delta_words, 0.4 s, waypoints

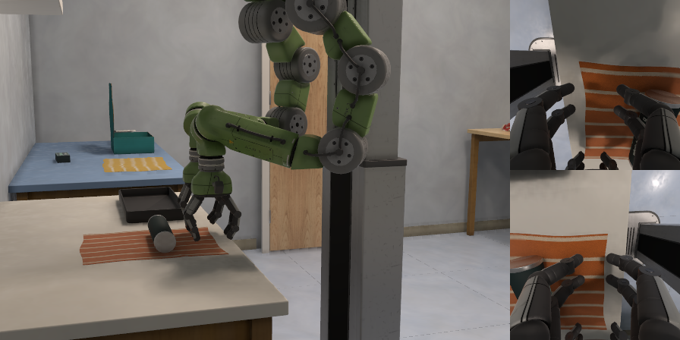R -139 368 1561, 0 100 0, 97 0 24, 33, tips 18 -25 146, 18 25 147, -18 25 147, -18 -25 146. L -101 367 1406, 0 100 0, -97 0 -25, 61, tips 18 39 146, 18 -38 146, -18 -39 146, -18 39 146. Base. Camera 407, 0 15 99, 100 0 0

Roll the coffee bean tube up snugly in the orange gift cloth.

R left 1 down 18 close 1t500500500i500500500m500500500r500500500 L left 1 down 17 away 1 cw 1 close 22t500491500i500510500m500510500r500490500 B500500500
